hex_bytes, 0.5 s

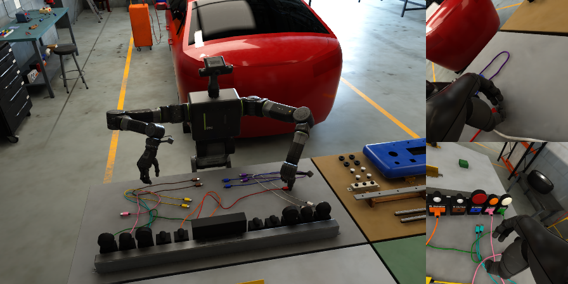R -315 973 1192, 11 99 -7, -51 0 -86, 44, tips 15 17 124, 24 76 125, 6 77 125, -10 40 66, -21 39 59. L 376 1174 1333, 4 100 0, -23 1 -97, 16, tips 16 -32 124, 23 -64 125, 6 -63 125, -10 -40 66, -21 -39 60. Base. Camera 1191, -2 55 84, 100 3 0

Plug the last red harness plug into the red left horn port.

7FB7FF7FF80080080089D80080080080080080080080080080080080080080080080380481580280281EC527F38097FC800800800800800800800800800800800800800800800
